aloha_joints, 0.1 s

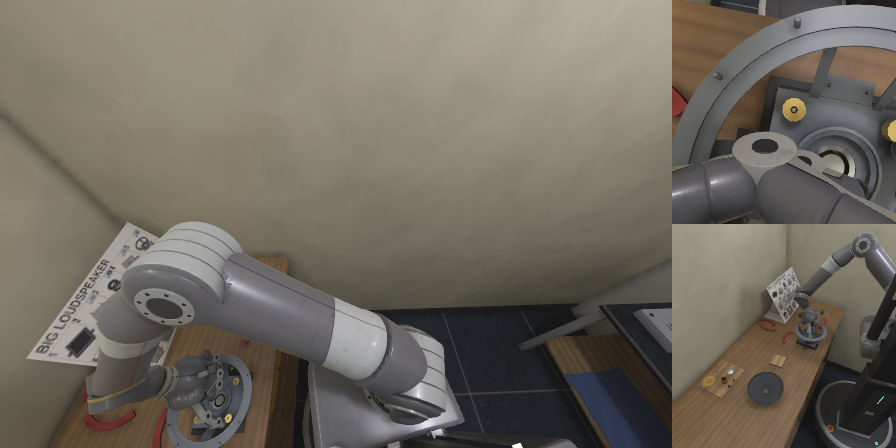R joints -63 48 21 100 -44 70 -100, 170 441 63, 3 -39 -92, -100 2 -4, 42, tips 0 30 123, 30 -53 61, 0 96 174, -30 -55 58. Torso joints 818. Base. Camera 15 142 864, 64 -13 -75, -20 -98 0
[-1.107, 0.844, 0.364, 1.749, -0.760, 1.216, -1.740, 0.28, 0.000, 0.030, 0.123, 0.030, -0.053, 0.061, 0.000, 0.096, 0.174, -0.030, -0.055, 0.058, 0.818, 0.000, 0.000, 0.000]

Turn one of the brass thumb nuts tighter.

[-1.116, 0.848, 0.360, 1.740, -0.774, 1.226, -1.749, 0.16, 0.000, 0.029, 0.122, 0.030, -0.052, 0.060, 0.000, 0.069, 0.182, -0.030, -0.054, 0.058, 0.818, 0.000, 0.000, 0.001]
